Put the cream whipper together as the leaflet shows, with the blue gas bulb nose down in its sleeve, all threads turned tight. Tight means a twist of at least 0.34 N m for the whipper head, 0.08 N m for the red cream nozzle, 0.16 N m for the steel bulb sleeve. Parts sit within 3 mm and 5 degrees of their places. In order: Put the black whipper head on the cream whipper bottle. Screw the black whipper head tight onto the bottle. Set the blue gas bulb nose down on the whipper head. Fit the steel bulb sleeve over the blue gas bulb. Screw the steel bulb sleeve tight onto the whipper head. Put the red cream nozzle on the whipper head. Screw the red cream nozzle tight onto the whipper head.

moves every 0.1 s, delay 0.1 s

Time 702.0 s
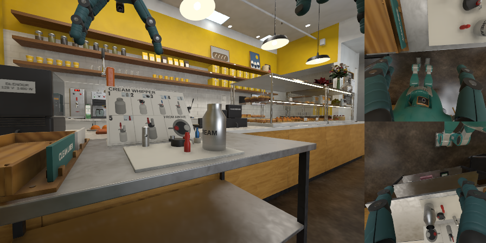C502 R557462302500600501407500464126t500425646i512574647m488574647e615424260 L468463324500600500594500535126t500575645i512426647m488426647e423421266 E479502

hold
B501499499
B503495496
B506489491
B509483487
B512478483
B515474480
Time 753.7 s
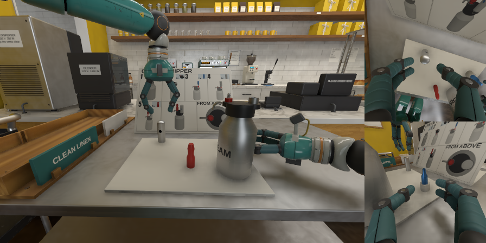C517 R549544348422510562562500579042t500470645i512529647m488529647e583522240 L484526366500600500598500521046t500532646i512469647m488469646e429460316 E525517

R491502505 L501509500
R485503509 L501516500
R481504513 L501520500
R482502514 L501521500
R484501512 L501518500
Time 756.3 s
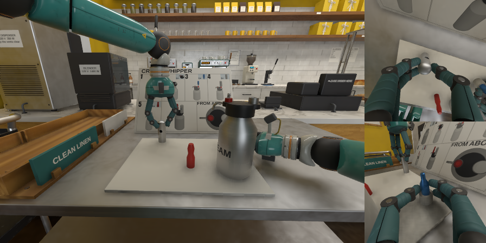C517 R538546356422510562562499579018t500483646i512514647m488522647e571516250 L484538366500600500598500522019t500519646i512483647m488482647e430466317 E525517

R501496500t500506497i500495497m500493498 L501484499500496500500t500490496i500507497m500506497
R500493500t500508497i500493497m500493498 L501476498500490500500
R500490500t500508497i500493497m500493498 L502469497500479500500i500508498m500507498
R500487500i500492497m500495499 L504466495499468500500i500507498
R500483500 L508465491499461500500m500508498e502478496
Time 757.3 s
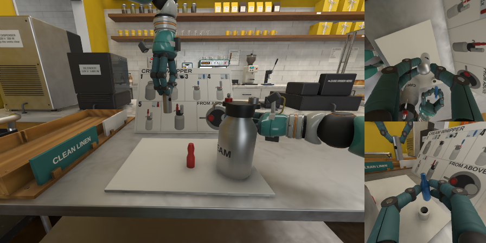C517 R538531356423509563561483578014t500485645i512514646m488517646e581517245 L491509357500600500531500595016t500516645i512484647m488482646e430450314 E525517

R499473493533500477500 L518472478499455500500
R500472491535500475500 L519473478499454499500
R500473489535500474500e513506486 L518473478500454500500
R500473488535501473500 L518473477500454500500e511478492
R500475486534502473500 L519473477500454500500
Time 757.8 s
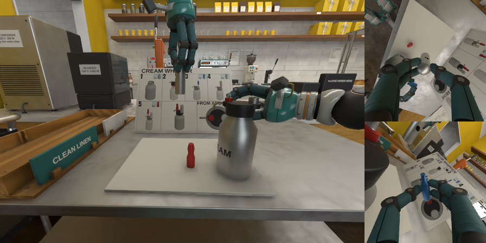C517 R538516351426504567537419545014t500485645i512514646m488517646e587521238 L501493346500600500449500586016t500516645i512484647m488482646e434441311 E525517

R501474484533502473500 L518472478500455500500
R500477483533502472500 L516475480499457500500
R501477482533502472500 L514476483500462499500
R500478481533503471500e513504485 L511481487500471499500
R501479479532504471500 L507488492500482500500
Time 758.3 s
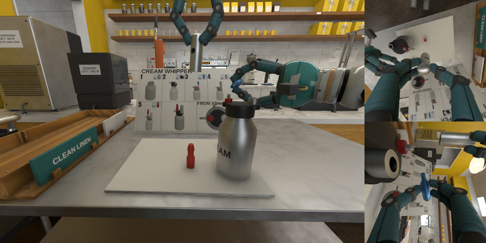C517 R538504344430499572487402486014t500485645i512514646m488517646e593525232 L510481337500600500404500527016t500516645i512484647m488482646e441432308 E525517

R500481478531504471500m500496499 L503495497499491500500
R500482477531504470500
R500487475531504469500 L499500500
R501492475530505470500
R501499476529505471500
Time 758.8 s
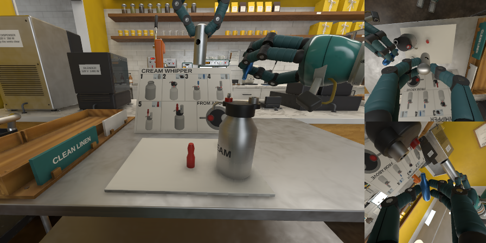C517 R538494329436495576437447443013t500485645i512514646m488517646e600525221 L511478333500600499401500516016t500516645i512484647m488482646e442429306 E525517

R500507480527505473500
R500513487520504478500
R500515493514503485500
R500511497507501492500 L500499500501500500500
R500507499502500497500
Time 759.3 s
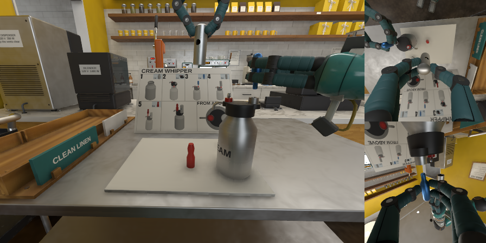C517 R539498322439491579421499439013t500485645i512514646m488517646e603528211 L511478334500600499401500516016t500516645i512484647m488482646e442429306 E525517

R500502500
hold
hold
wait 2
R500500501500500502500
R501501501500501503500
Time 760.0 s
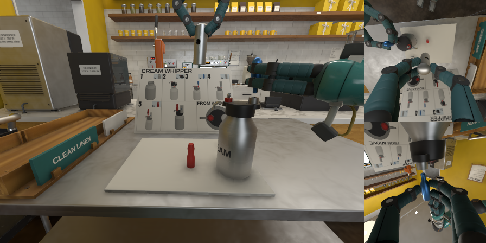C517 R539499322439491578421500438013t500485645i512514646m488517646e603528211 L511478333500600500401500516016t500516645i512484647m488482646e442428306 E525517

R501502501499501505500
R501501501499500505500 L500500500
R501502501499500504500
R501503500500500503500
R500504500500500502500
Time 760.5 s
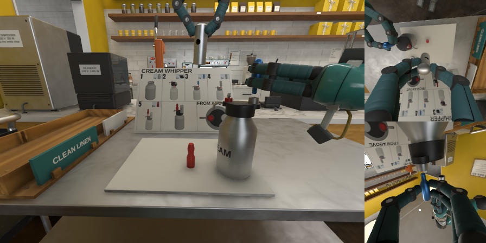C517 R539500322440487579421493439013t500485645i512514646m488517646e601530210 L511478333500600500401500516016t500516645i512484647m488482646e442428306 E525517

R500504500
R500505500
R500504500
R500502500
R500502500
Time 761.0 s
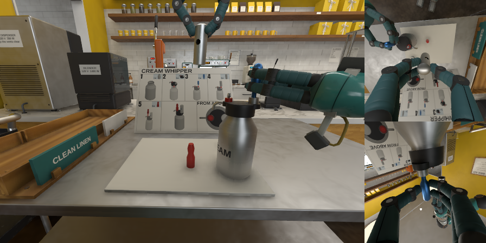C517 R539502322440486579421492439013t500485645i512514646m488517646e600532209 L511478333500600500401500516016t500516645i512484647m488482646e442428306 E525517

hold
hold
hold
R500504500t500512495i500487495m500491496
R500506500t500521490i500481491m500484493
R500507500t500523489i500479491m500483493
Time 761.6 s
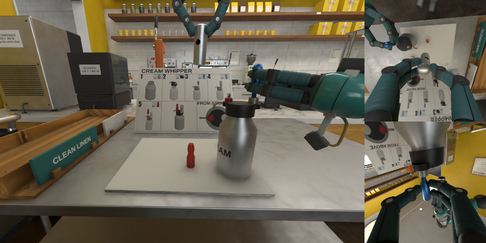C517 R539502322440486579421492439013t500485645i512514646m488517645e599532209 L511478334500600500401500516016t500516645i512484647m488482646e442429306 E525517

R500509500m500483493
R500510500i500479491
R500512500
R500513500i500479490
R500513500
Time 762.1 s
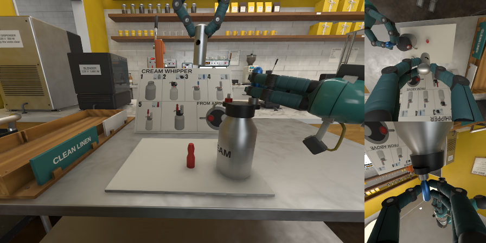C517 R539504322440485579421493439011t500486644i512513646m488516645e597534209 L511478333500600500401500516016t500516645i512484647m488482646e442429306 E525517

hold
R500508499
R500501499
R500493499t500513493i500488496m500492498e506493502
R500494500m500493498e506493502
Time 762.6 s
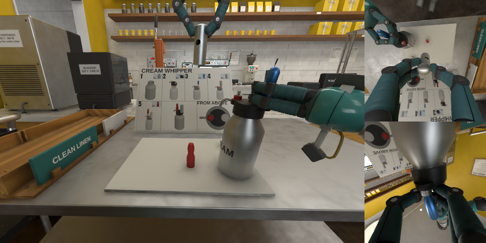C517 R539507322440487579421492439000t500498640i512502642m488505641e597535207 L511478334500600500401500516016t500516645i512484647m488482646e442428306 E525517

R501498500t500489506i500504505m500506506
Ri500502504m500504505
Rm500503504
Rt500505498i500497498m500498499
Rt500518491i500489493m500489494
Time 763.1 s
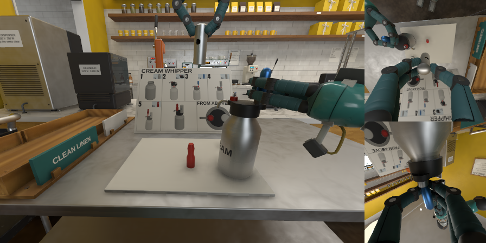C517 R539505322440486579421492439001t500489645i512505647m488510647e598533208 L511478333500600500401500516016t500516645i512484647m488482646e442428306 E525517

Rt500519490i500488492m500488493
R500500500t500513493i500491495m500491495
Rt500508496i500493497m500495498
Rt500504499i500496499m500498500
R500501499t500495503i500503502m500505503
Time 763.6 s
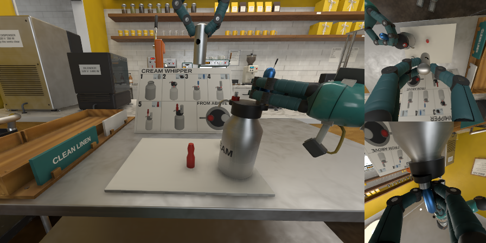C517 R539505322440486579421492439000t500497642i512502644m488504643e598533208 L511478333500600500401500516016t500516645i512484647m488482646e442428306 E525517

R500503499t500507497i500493497m500495498
R500505500t500519488i500484491m500485492
R500506500t500527481i500477486m500478487
R500506500
R501506500t500523484m500482490
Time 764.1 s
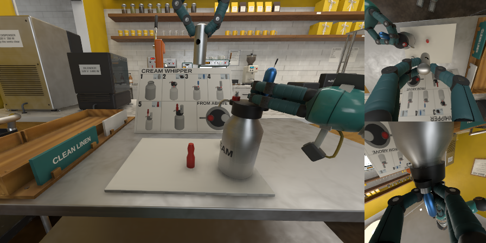C517 R539507322440487579421492439000t500500641i512499644m488502643e597535208 L511478334500600500401500516016t500516645i512484647m488482646e442428306 E525517

R501506499t500518488i500483490m500485492
R500507499t500521486i500481489m500482491
Rt500522485i500480488m500482490
R499505500t500522484
R500503500t500523483m500481489 Lt500493498i500508497
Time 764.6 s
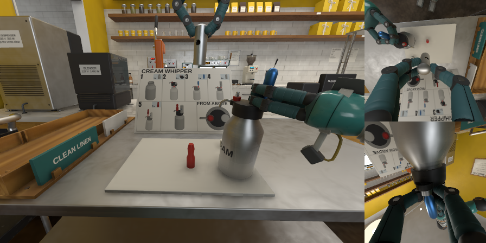C517 R540508323440486579421492439000t500500641i512499644m488502643e596536207 L511478333500600500401500516016t500516645i512484647m488482646e442429306 E525517

R500499499
R500496499
Ri500480487
L500499500
Rt500519487i500483490m500484491
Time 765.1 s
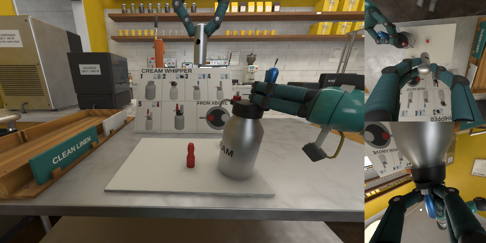C517 R539507322440487579421492439000t500501641i512498643m488501643e597535207 L511478334500600500401500516016t500517646i512485646m488483646e442428306 E525517

R500499500t500514491i500487493m500489494
R500499500t500509495i500491496m500493497
Rt500507497i500493497m500495498
hold
Rm500493497
Ri500491496 Lt500491497i500506498
Rt500505497i500496497m500497498
Rt500489502i500511501m500510501
Rt500474503i500524502m500522502
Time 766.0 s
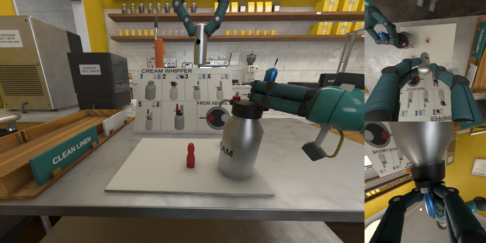C517 R539507322440486579421492439000t500499642i512500645m488503644e597535208 L511478334500600500401500516016t500517646i512485646m488483646e442428306 E525517

Rt500470504i500529502m500527503
Rt500476502i500524501m500523501
Rt500488500m500515500
Ri500506500m500505500
R500500500501500499500t500499500
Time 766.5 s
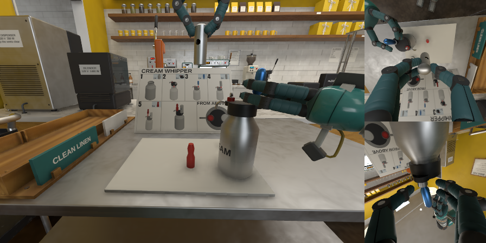C517 R539507322440486579421492439045t500468645i512529646m488532646e597535208 L511478334500600500401500516016t500517646i512485646m488483646e442428306 E525517

hold
R500500500500500500500m500499500
hold
hold
R500499500
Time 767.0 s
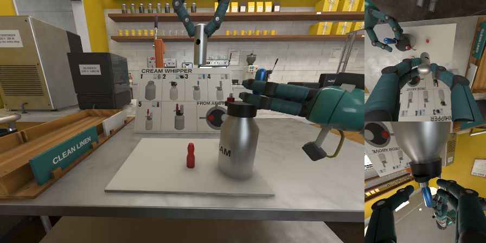C517 R539507322440486579421493439046t500468645i512531647m488532647e597535208 L511478334500600500401500516016t500517646i512485646m488483646e442428306 E525517

R501497499499500501500
R502495498
R503493498
R503492498
R502491498
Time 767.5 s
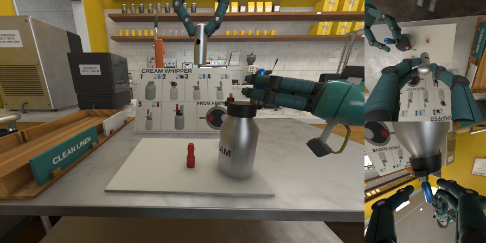C517 R540504322440486579421492439046t500468645i512531647m488532647e599533207 L511478334500600500401500516016t500517646i512485646m488483646e442428306 E525517

R502492498
R502494498
hold
hold
R500499500
